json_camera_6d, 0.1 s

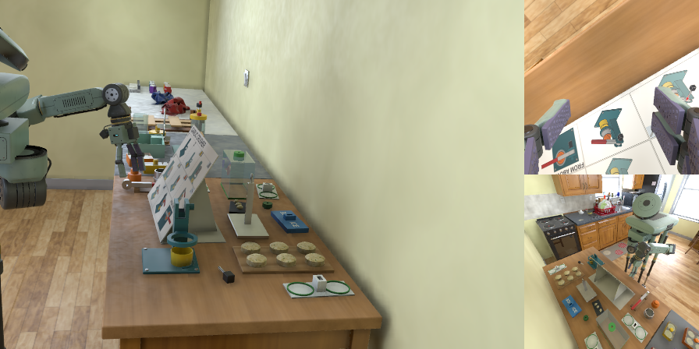R -422 -14 1857, 15 97 19, 36 -23 90, 80. Base. Camera 669, 9 -96 -27
{"arm": {"position": [-0.422, -0.014, 1.857], "rotation": [-0.921, 0.070, 0.383, 0.358, -0.230, 0.905], "gripper": 0.080}, "base": [0.000, 0.000, 0.000]}

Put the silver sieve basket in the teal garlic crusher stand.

{"arm": {"position": [-0.422, -0.014, 1.858], "rotation": [-0.921, 0.070, 0.383, 0.358, -0.230, 0.905], "gripper": 0.080}, "base": [0.010, 0.040, 0.012]}
